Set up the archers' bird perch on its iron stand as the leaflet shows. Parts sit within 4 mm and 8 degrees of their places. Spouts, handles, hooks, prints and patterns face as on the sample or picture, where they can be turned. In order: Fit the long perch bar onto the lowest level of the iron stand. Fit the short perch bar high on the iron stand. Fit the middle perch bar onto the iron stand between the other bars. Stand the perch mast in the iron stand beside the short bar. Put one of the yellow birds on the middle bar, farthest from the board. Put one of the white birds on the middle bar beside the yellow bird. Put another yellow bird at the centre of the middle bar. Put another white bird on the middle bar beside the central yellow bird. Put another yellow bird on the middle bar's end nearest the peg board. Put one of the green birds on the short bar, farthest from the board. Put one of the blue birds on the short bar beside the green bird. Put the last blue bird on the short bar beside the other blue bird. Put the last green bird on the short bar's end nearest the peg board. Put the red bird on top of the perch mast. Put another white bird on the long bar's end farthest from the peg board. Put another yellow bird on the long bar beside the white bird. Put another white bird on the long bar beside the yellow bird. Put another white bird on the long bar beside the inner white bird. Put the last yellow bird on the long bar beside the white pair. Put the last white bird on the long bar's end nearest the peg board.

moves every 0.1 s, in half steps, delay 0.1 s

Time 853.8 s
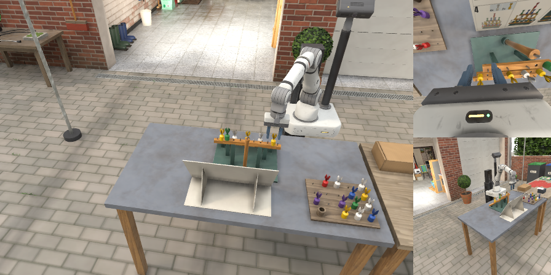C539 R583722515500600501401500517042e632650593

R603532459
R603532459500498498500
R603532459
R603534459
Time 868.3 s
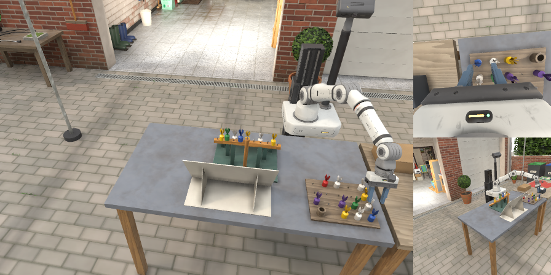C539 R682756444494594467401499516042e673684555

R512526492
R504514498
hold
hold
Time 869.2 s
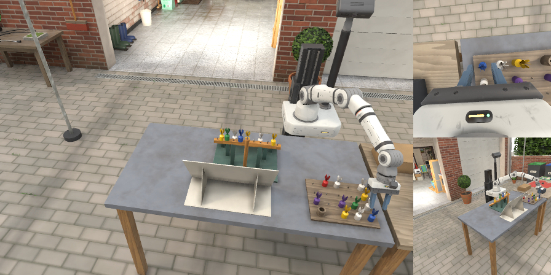C539 R684768443494594466401500516042e674687553

R500586500
R500574502
R500550500
R500524500
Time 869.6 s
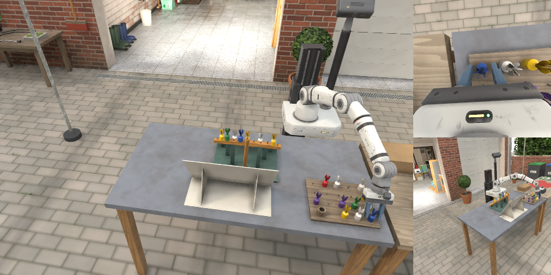C539 R684780443494594466401500516042e675693551

hold
hold
R500500502
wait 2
R500498500500500500478
hold
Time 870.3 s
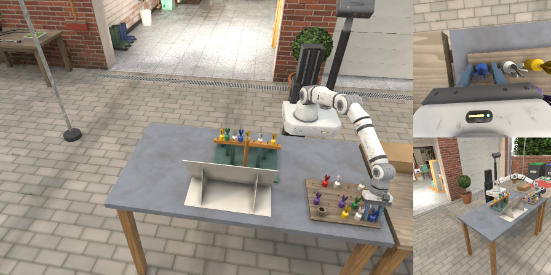C539 R684781443494594465401500516042e675693550

hold
hold
hold
hold
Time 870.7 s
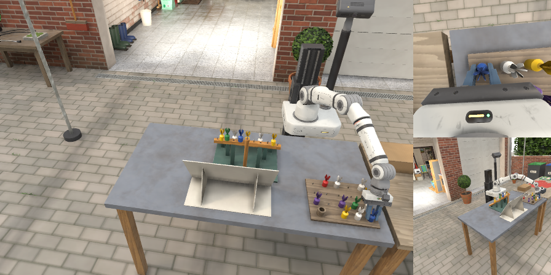C539 R684781443494594466401500516025e675693550

hold
R500500500500500500492
R500498500
R500492500
R500476500
R500454500
R494428502
R488404508
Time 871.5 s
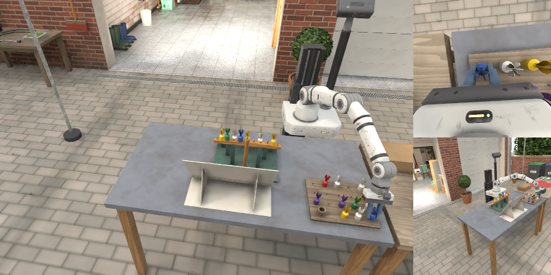C539 R683773443494594465401500516025e674690552

R469402523
R443416540
R422438555
R410454563
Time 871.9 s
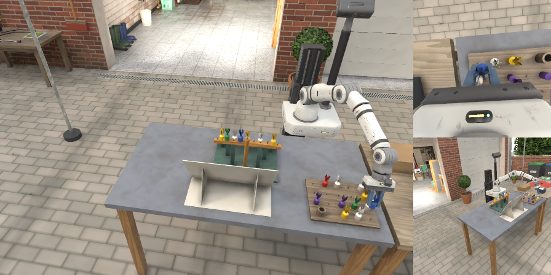C539 R676758448494594465401500516025e669675560

R408464567
R404470567
R404470565
R404472565
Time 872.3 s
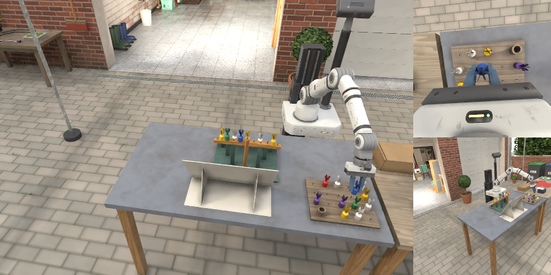C539 R657750462495594465401500516025e660661571

R406470565
R406470565
R406470567
R404472567
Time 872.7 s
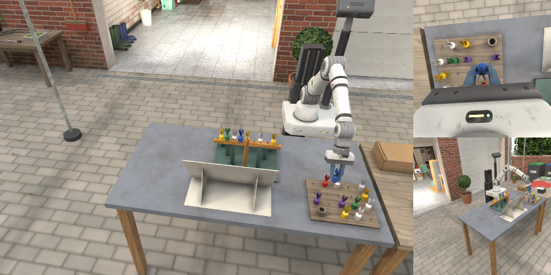C539 R639744475495594465401500516025e652652582

R404472565
R406472565
R406470565
R406470567
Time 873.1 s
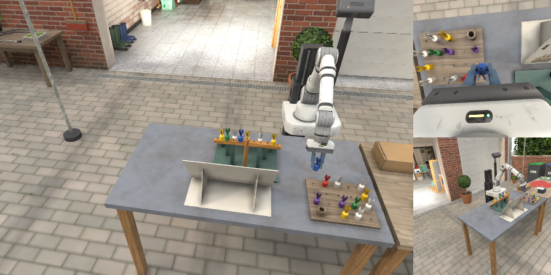C539 R620739488495594465401500516025e646646593

R404472567
R406472567
R406470565
R404470565
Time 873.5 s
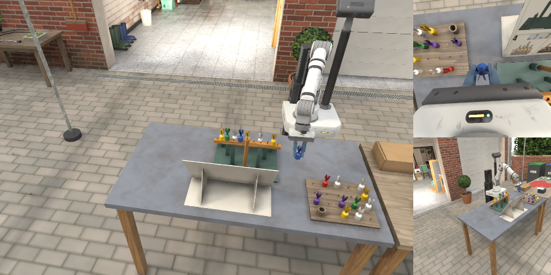C539 R601733502495594465401501516025e641643601

R404472565
R404472565
R406472565
R406470565
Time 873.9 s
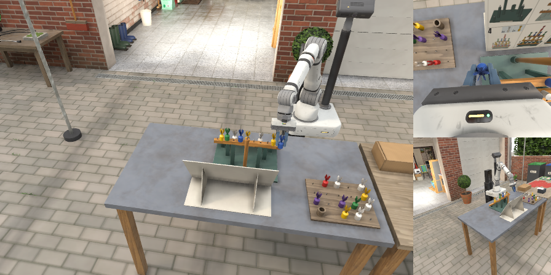C539 R582727515495594465401501516025e636641608

R404474565
R404482567
R420500557
R445522540
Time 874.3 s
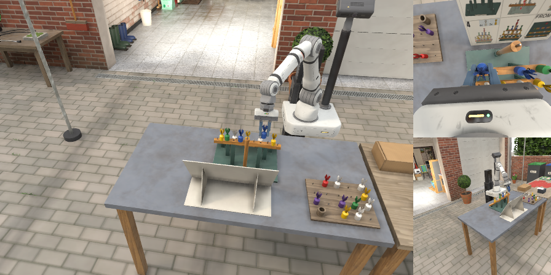C539 R561723530495594465401501516025e630642612

R471534519
R488530506
R498516502
hold
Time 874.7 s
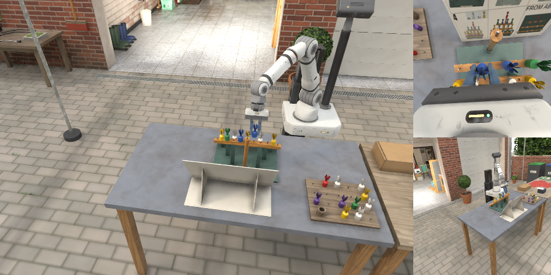C539 R558728532495594465401501516025e627643611

R500500500500502500500
hold
hold
R502516500
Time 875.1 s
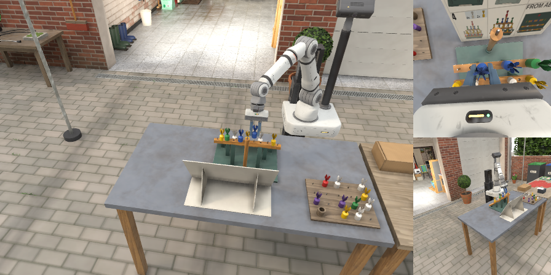C539 R558729532495594465401501517025e627643611

R502530500
R500538500
R500532500
R500526500
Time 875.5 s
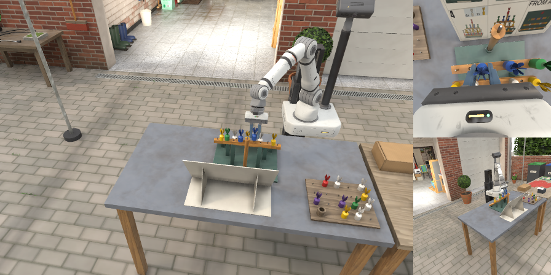C539 R558735532495594465401501517025e626644610

R500520498
R500512500
hold
R500502500
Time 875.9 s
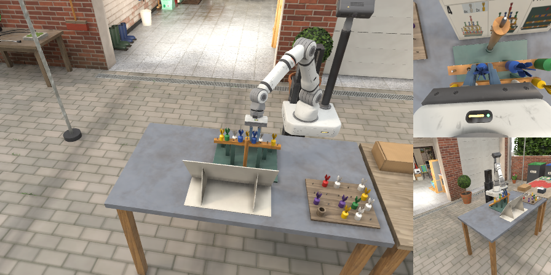C539 R558737532495594465401500517025e625644610

hold
hold
R500502500502500500517
hold
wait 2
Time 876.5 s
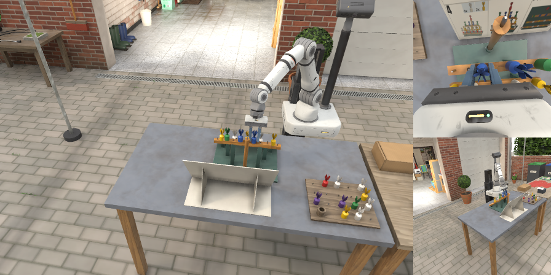C539 R558738532495594466401500517038e625645609

hold
hold
R500498500
R500494498498500500500
R498480498
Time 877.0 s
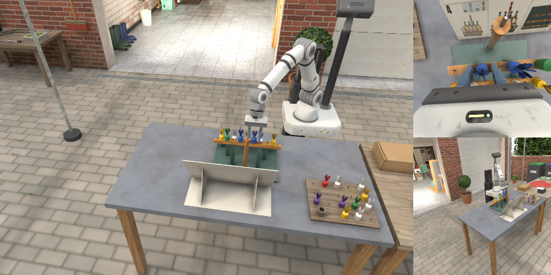C539 R558737532495594465401500517042e625645609

R498460500
R500432500
R502402500
R514390492502498500500
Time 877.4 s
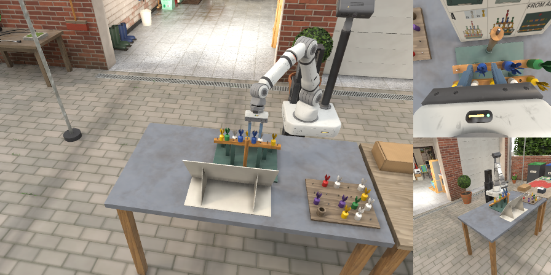C539 R558725532494594465401500517042e628643612

R533392481504500500500
R559420464508500498500
R582452451508500498500
R596490441508500498500
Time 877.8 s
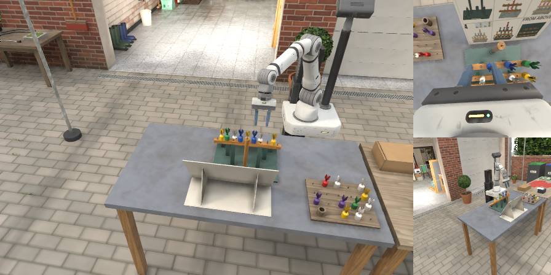C539 R570708524495595470401500516042e634641612

R602514439508500500500
R602530439508498498500
R600538441508498498500
R596544441508500498500
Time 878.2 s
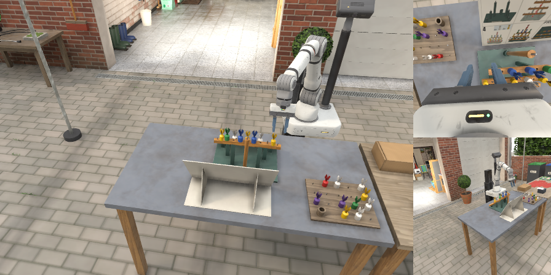C539 R590714512496597475401500516042e639641606

R596546443508500498500
R596548443508500498500
R596548443508500498500
R596548441508500498500
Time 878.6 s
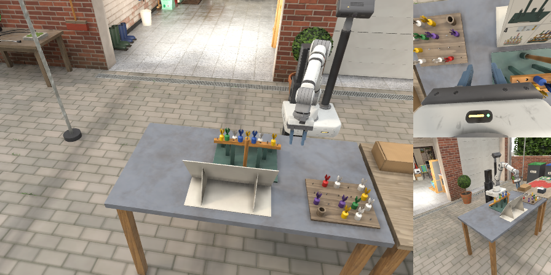C539 R607722501497598480401500516042e644644598

R596548443508498498500
R594548443508498498500
R594548443508500498500
R594548443508500500500
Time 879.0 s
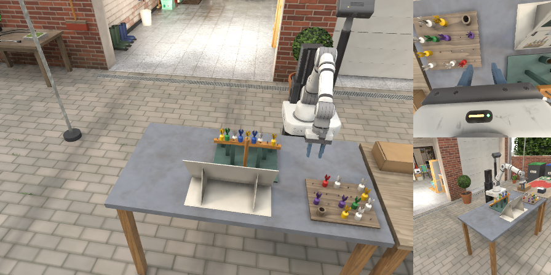C539 R626732490498599486401500516042e648650586

R596548443508500500500
R596546443508500498500
R596548443508500498500
R594548443508498498500
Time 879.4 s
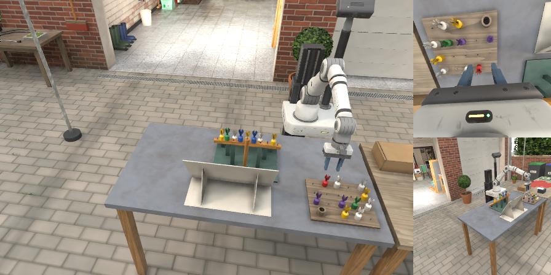C539 R648743477499600493401500516042e655660573

R596548443508498498500
R594548443508500498500
R594548443508500498500
R580550451506500498500
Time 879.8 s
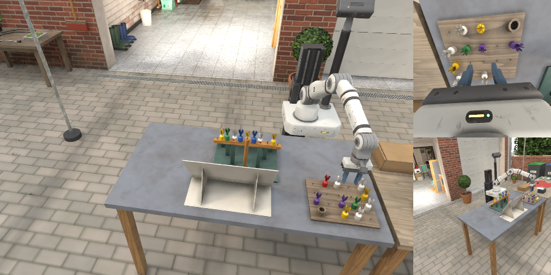C539 R664752466500600499401500515042e663676559

R557552466504500498500
R529544483502500500500
R512528494
R502514498
